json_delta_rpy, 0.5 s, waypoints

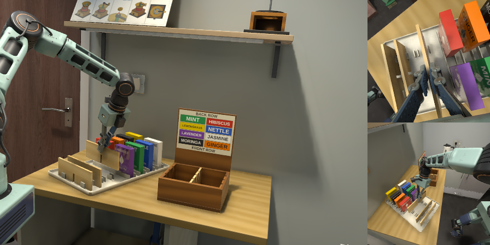R 559 -152 123, 26 32 -91, 78 -62 0, 6. Base. Camera -654 -468 503, 98 1 -21, 3 -100 8

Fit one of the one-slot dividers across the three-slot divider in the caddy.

{"arm": {"position": {"x": -82.9, "y": -50.8, "z": 41.8}, "rotation": {"roll": 1.1, "pitch": 0.4, "yaw": -31.2}, "grip": 0.00}, "base": {"forward": -0.2, "left": 0.0, "turn_left": 0.0}}
